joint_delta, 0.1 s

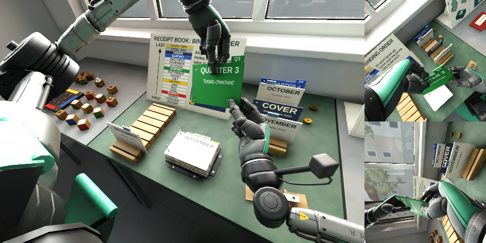R joints 81 20 -104 116 -36 -66 -131, 457 169 981, 33 84 42, 89 -14 -43, 11, tips 15 35 123, 23 62 125, 6 60 124, -10 41 65, -21 39 59. L joints 103 63 -69 100 97 -94 39, 492 242 1035, -41 -19 -89, -91 11 40, 0, tips 15 -42 124, 24 -54 125, 7 -54 125, -10 -43 56, -22 -41 51. Torso joints 191. Base. Head 38 36. Camera 152 54 1240, 52 50 -69, 60 -79 -12

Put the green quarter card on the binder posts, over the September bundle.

R501494503495506501497497t500500501i500497500m500497501r500499501l501500500 Lt503478490i497512495m499511495r500501500l501501500 B500500500
